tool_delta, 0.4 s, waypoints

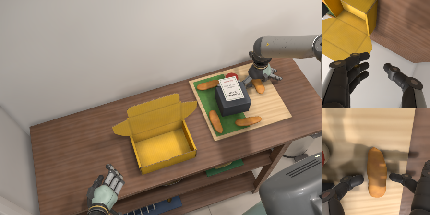R 358 1212 835, 10 99 4, 94 -11 33, 49, tips 0 -33 129, 23 100 131, 0 33 132, -23 100 131. L -242 1017 353, -3 50 87, -85 44 -28, 31, tips 0 25 145, 23 -23 146, 0 -23 146, -23 -23 146. Base. Camera 1226, -5 86 51, 100 6 0

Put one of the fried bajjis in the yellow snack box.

R500501501500500500490t500504500i500503497m500493499r500503497 L500500500500501501501t500500500i500500500m500500500r500500500 B500500500
